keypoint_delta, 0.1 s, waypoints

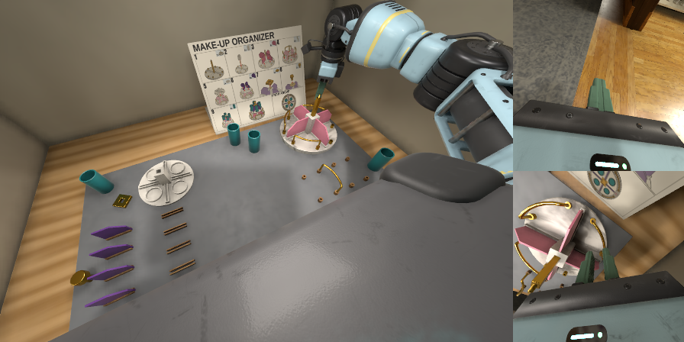R 230 366 587, -1 100 1, 31 -1 95, 17. L -124 900 -437, 34 57 -74, -91 0 -42, 0. Base. Head -25 56. Camera 1288, 0 83 56, 100 0 0

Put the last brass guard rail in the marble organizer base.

R500410431488500490512500506 L500500500496500498504500502 B500500500
